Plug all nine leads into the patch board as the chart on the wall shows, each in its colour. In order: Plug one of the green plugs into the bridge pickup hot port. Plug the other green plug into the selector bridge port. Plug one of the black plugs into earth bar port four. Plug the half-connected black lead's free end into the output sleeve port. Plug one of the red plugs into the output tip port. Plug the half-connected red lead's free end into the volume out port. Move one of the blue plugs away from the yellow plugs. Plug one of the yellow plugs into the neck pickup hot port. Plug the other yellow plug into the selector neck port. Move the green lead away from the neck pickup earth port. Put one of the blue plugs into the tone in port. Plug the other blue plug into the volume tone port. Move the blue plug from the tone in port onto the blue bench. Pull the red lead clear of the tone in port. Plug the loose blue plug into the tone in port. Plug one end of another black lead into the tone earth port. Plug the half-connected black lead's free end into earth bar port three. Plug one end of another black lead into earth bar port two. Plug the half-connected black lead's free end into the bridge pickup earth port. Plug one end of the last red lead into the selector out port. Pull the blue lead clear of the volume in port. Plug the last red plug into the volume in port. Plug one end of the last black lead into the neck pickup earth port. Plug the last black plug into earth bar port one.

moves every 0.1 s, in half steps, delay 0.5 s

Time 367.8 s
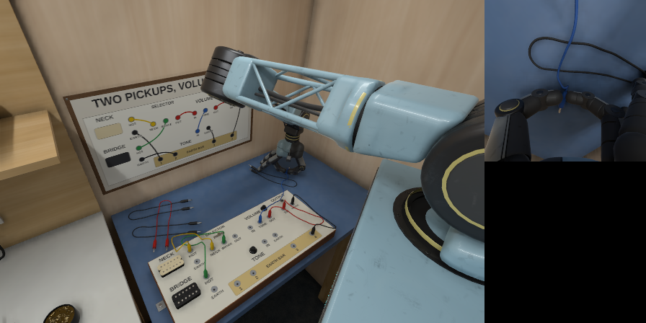C536 R554679477499600500404499528004t500484657i530619662m500510660r470618663e493549400

Rt500506498i500495503r500493505
Rt500506497i500495503m500490495r500494504
R500500500500502500500i500493504m500489494r500494503e503490502
Rt500507496i500493504m500488493r500495503e509478508
Ri500493504r500495503e517468515
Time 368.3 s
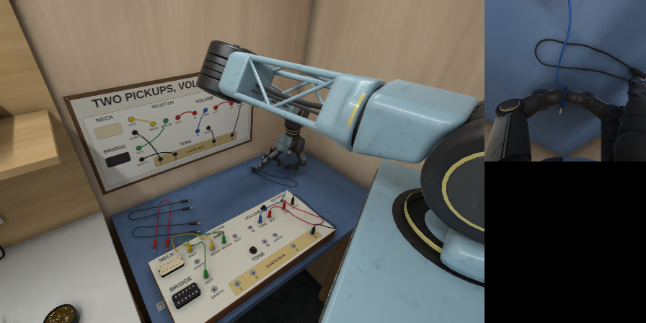C536 R554673477500600500404500528003t500484658i530614666m500511660r470613666e491546399

Rt500508496i500494503m500487493r500495503e517466515
R500494500500498500500i500495503m500486492r500495502
R499486494497494501500t500509495i500495502r500495502
R496474488494488501500i500496502r500496502e505466503
R494456480491478504500i500497502e505456503
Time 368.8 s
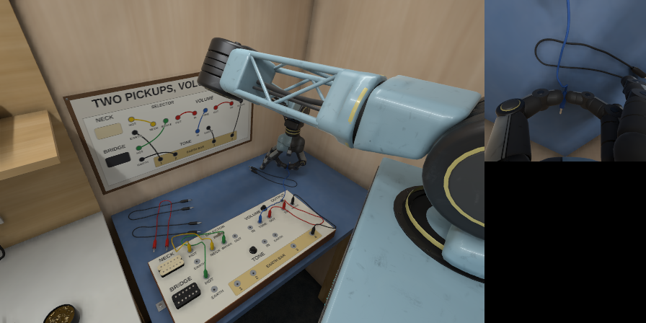C536 R554674477500600500404500529003t500484658i530604671m500511660r470604672e493543400

R493440474488470504500t500510494i500498501m500483490r500498501
R490430463483466504500i500499500m500483489r500499500
R485426456482466503500t500511494i500501499m500482489r500502499
R486422454483466501500t500511493i500504498m500482488r500504498
R487422452481466500500t500512493i500505498m500481488r500505498
